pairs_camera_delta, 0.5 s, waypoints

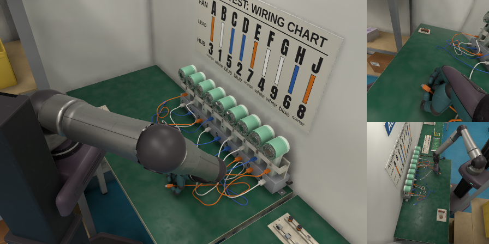R -46 228 1109, -41 77 49, -33 -63 70, 13, tips 17 27 106, 18 67 108, 6 43 74, -10 40 66, -21 39 59. Base. Camera 901, 1 -75 -66

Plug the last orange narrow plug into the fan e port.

position x=+0 y=+3 z=+2 rotation rx=-0.1 ry=+0.0 rz=-0.1 grip=-7 thumb thumb_x=+0 thumb_y=+5 thumb_z=+0 index index_x=+0 index_y=-5 index_z=+0 middle middle_x=+0 middle_y=+0 middle_z=+0 ring ring_x=+0 ring_y=+0 ring_z=+0 little little_x=+0 little_y=+0 little_z=+0 | base forward=+0 left=+0 turn_left=+0.0
